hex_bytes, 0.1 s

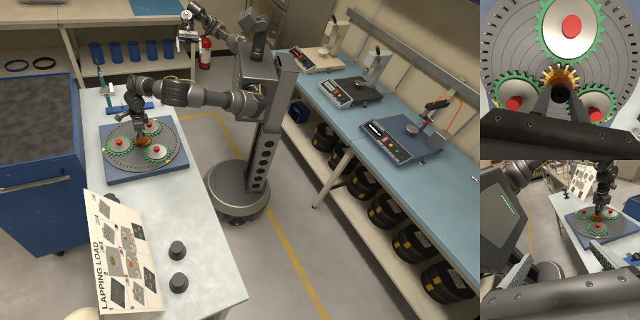R -176 764 1434, 17 48 -86, -97 -4 -22, 110. L -362 983 970, 0 100 0, -34 0 94, 33. Base. Camera 1093, 11 75 65, 99 -14 0

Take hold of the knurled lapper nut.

8008008008008008000008008008007FE800A6AFF5800800800
